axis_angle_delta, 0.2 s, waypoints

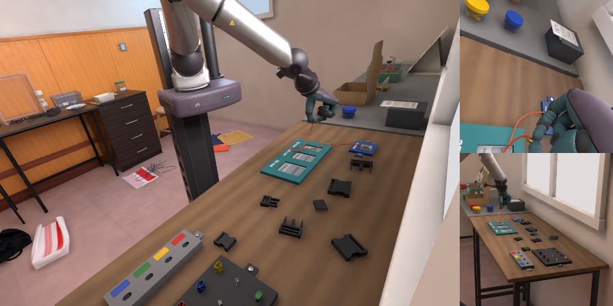R 431 275 101, 0 -2 -100, 13 99 -2, 0, tips 18 36 106, 19 52 108, 7 45 63, -10 42 56, -22 42 51. Base. Camera 927 -310 404, -80 39 -46, 50 86 -13

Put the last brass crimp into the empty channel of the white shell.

position: 0.4 6.7 4.0; rotation: 0.04 0.02 1.00 22.5; gripper: 0.0; thumb: 0.0 0.6 -0.3; index: 0.1 -0.6 -0.3; middle: 0.0 0.0 0.0; ring: 0.1 -0.1 0.1; little: 0.1 -0.1 0.1
base: 0.0 0.0 0.0
